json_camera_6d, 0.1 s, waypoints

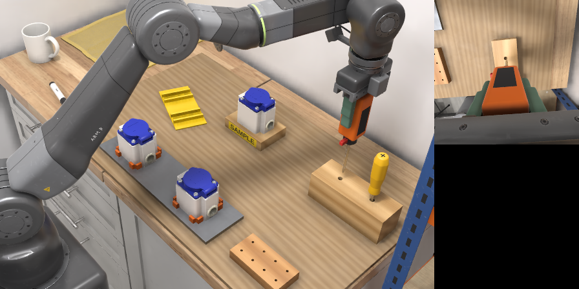R 272 -57 1163, -1 74 67, 75 -44 50, 42. Base. Camera 991, 1 -74 -67
{"arm": {"position": [0.272, -0.057, 1.163], "rotation": [-0.665, -0.505, 0.550, 0.747, -0.441, 0.498], "gripper": 0.042}, "base": [0.000, 0.000, 0.000]}

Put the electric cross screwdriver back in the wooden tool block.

{"arm": {"position": [0.269, -0.042, 1.176], "rotation": [-0.672, -0.502, 0.544, 0.740, -0.445, 0.505], "gripper": 0.032}, "base": [0.000, 0.000, 0.000]}
